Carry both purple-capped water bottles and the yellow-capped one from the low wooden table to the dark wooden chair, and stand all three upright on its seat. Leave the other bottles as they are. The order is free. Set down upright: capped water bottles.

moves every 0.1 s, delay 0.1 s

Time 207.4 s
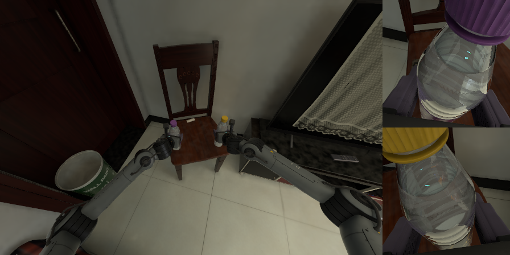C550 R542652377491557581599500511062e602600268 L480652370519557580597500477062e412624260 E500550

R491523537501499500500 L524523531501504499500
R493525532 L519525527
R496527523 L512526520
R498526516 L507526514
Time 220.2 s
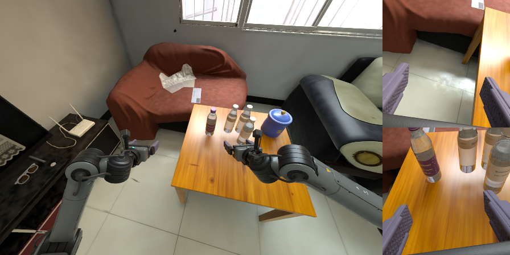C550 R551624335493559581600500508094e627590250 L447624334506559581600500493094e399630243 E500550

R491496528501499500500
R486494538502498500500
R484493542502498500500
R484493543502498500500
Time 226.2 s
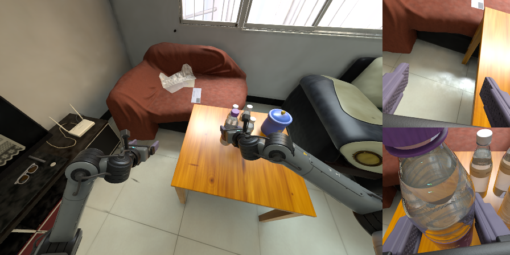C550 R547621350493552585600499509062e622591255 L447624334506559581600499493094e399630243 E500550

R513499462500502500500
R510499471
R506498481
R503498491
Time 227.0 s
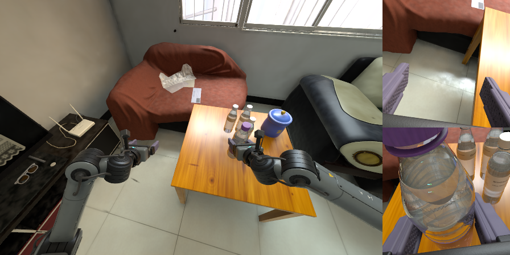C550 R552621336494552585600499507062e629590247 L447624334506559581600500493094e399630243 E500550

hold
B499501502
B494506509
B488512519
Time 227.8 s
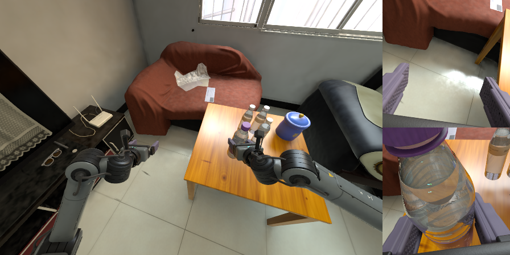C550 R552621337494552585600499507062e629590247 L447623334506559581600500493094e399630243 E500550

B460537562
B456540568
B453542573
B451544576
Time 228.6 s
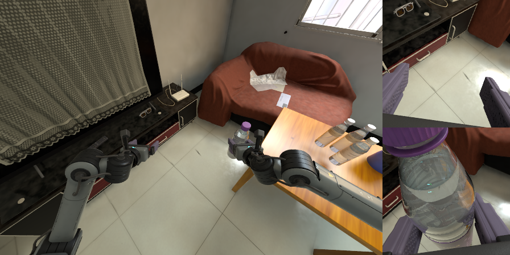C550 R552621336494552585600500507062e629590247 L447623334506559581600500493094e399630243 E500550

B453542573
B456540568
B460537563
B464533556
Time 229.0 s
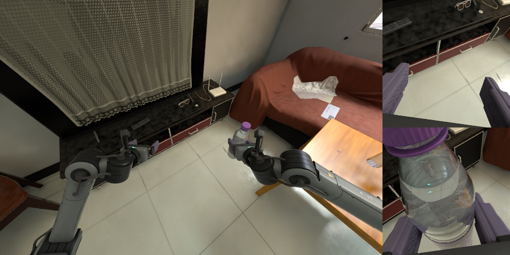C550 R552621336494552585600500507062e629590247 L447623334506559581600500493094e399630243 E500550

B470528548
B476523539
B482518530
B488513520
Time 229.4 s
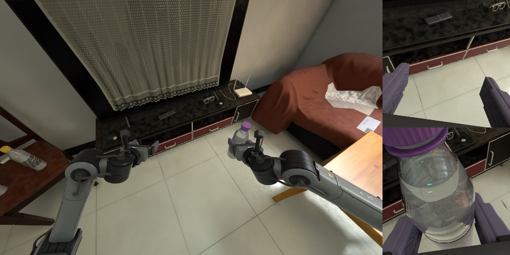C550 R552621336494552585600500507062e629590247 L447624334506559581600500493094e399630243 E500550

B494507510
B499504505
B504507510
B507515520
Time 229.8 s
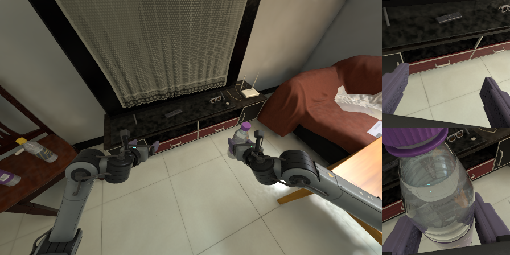C550 R552621336494552585600499507062e628590247 L447624334506559581600499493094e398630243 E500550

B510524530
B513532539
B516538548
B517544555
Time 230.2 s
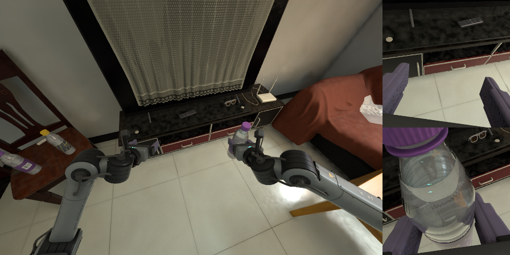C550 R552621336494552585600499507062e629590247 L447624334506559581600500493094e399630243 E500550

B519549562
B521554568
B522558573
B523561576
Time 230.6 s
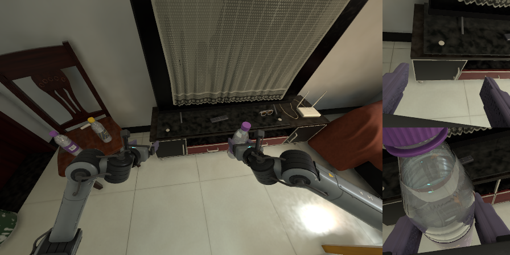C550 R552621336494552585600499507062e628590247 L447624334506559581600499493094e398630243 E500550

B523563578
B524563579
B524563579
B523562577
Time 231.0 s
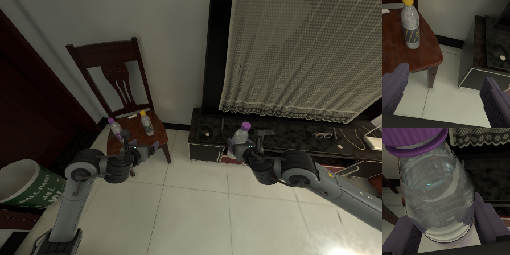C550 R552621336494552585600499507062e629590247 L447623334506559581600499493094e399630243 E500550

B522560574
B521556570
B520551565
B518546559
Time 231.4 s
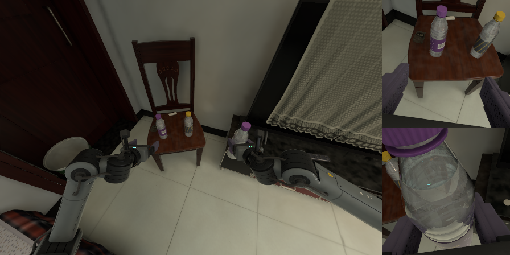C550 R552621336494552585600500507062e629590247 L447623334506559581600500493094e399630243 E500550

B516541552
B514535544
B512528535
B509520526
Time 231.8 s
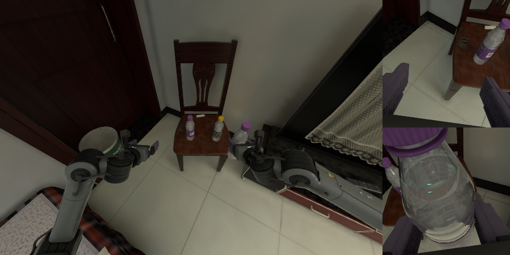C550 R552621336494552585600500507062e629590247 L447623334506559581600500493094e399630243 E500550

B506512516
R505498499500500500500 B502504507
hold
hold
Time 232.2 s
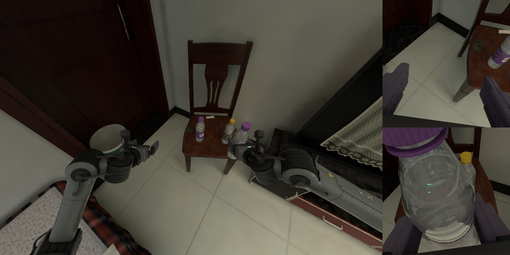C550 R552621336494552585600500507062e629590247 L447623334506559581600500493094e399630243 E500550

hold
hold
hold
hold
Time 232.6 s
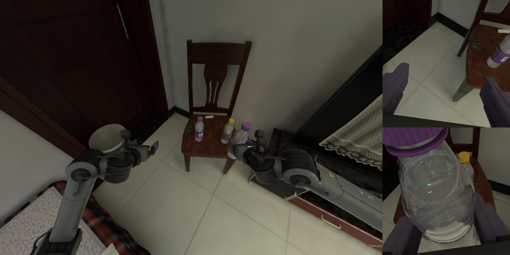C550 R552621336494552585600500507062e629590247 L447623334506559581600500493094e399630243 E500550

hold
R497509511
R492520525500499500500
R487526533
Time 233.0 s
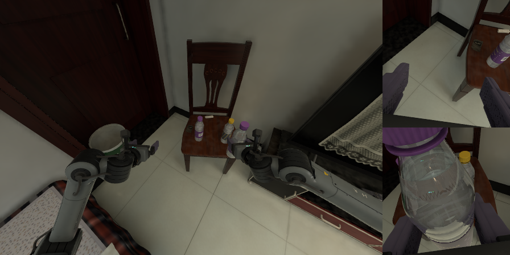C550 R551626342494553585600500508062e627592249 L447624334506559581600500493094e399630243 E500550

R487529536501498500500
R487531536
R488531536501498500500
R487530537
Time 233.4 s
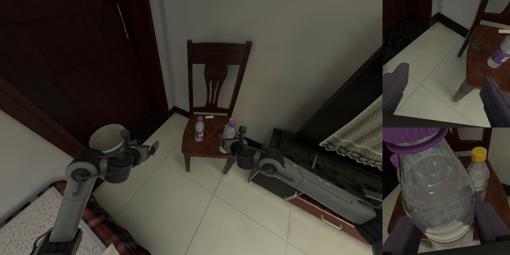C550 R545640358492552585599499510062e618598255 L447624334506559581600500493094e399630243 E500550

R487530537501498501500
R487531537
R488531535500498500500
R489531531
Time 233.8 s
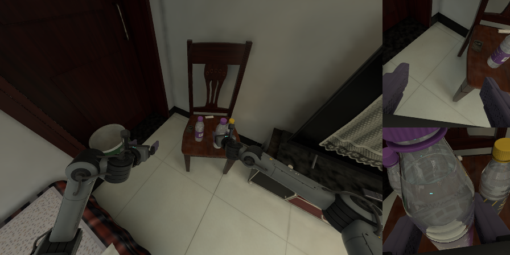C550 R540652372490552585599500512062e609602261 L447624334506559581600500493094e399630243 E500550

R492530527
R495530521
R497527516501500500500
R498522510
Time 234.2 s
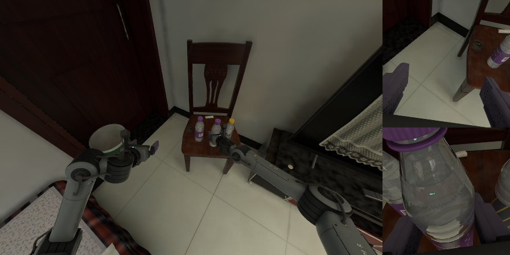C550 R537668383489552585599500513062e593608268 L447624334506559581600500493094e399630243 E500550

R499516505
R500512502
R500511500
R500511500
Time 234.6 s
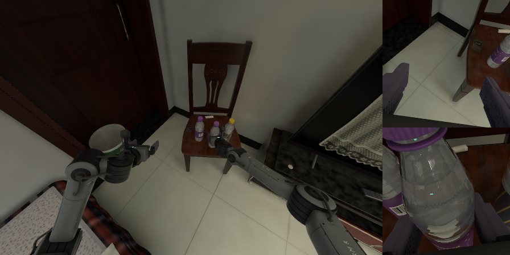C550 R537675385489552585599500513062e589611269 L447624334506559581600500493094e399630243 E500550

R500509501
R500505501
hold
hold
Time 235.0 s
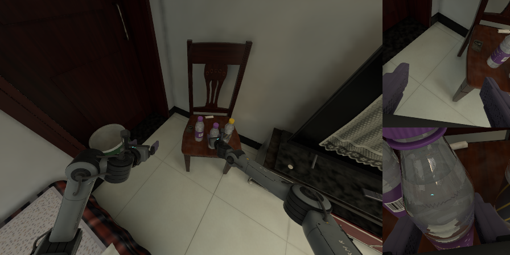C550 R537677385489551585599500513062e587611269 L447624334506559581600500493094e399630243 E500550

hold
R500503499499500500518
hold
hold
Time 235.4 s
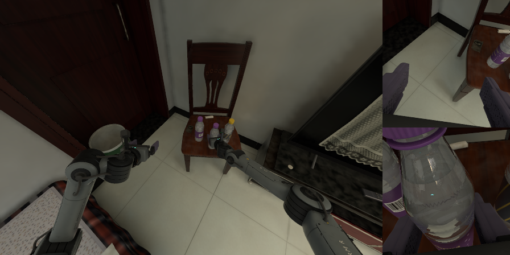C550 R537677385489551585599500513062e587612268 L447624334506559581600500493094e399630243 E500550

hold
R499500500
hold
R500498499
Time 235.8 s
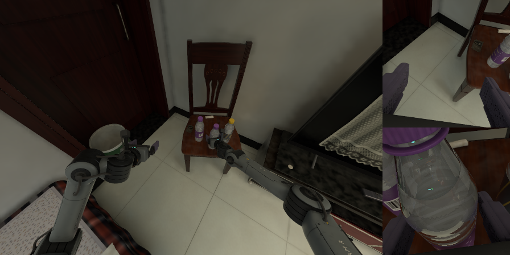C550 R537678385489552585599500513080e587612269 L447624334506559581600500493094e399630243 E500550

R502492489
R504484478
R506480471
R506478469
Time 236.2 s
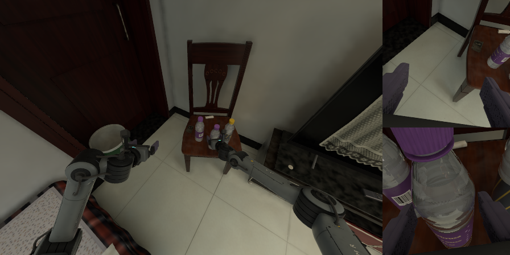C550 R538671376489552585599500513080e598610265 L447624334506559581600499493094e399630243 E500550

R504477469
R503477469500500500514
R504474467
R505471463498500500500
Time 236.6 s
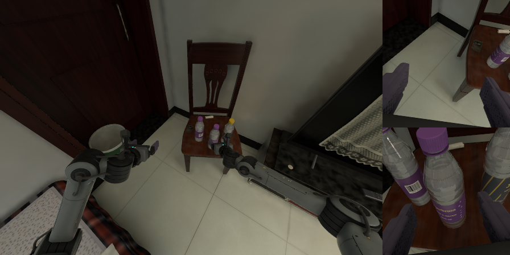C550 R540661362489552585599500513087e611606258 L447623334506559581600500493094e399630243 E500550

R506469462497500500500
R506469463
R504473468498500500500
R503479474
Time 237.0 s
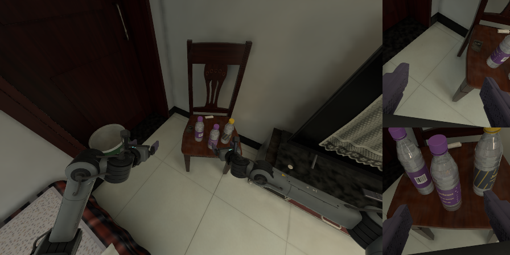C550 R542648346489555583599500513094e621601251 L447624334506559581600499493094e399630243 E500550

R502488486
R501496496499500500500
hold
hold
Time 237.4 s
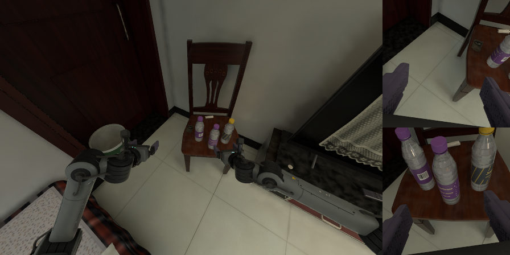C550 R543644342489556582599500513094e623600249 L447624334506559581600500493094e399630243 E500550

hold
hold
hold
hold
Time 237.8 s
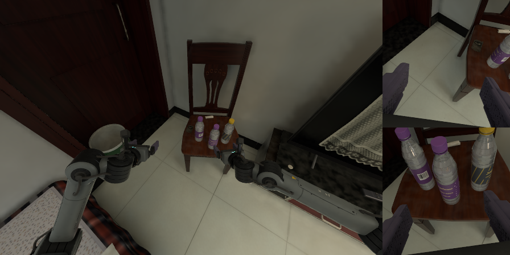C550 R543645342489556582599500513094e623600249 L447624334506559581600500493094e399630243 E500550

hold
hold
hold
hold
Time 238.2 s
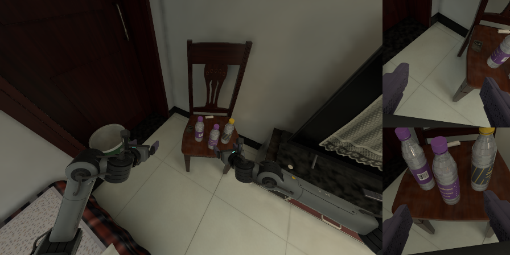C550 R543645343489556582599500513094e623600249 L447624334506559581600500493094e399630243 E500550

done
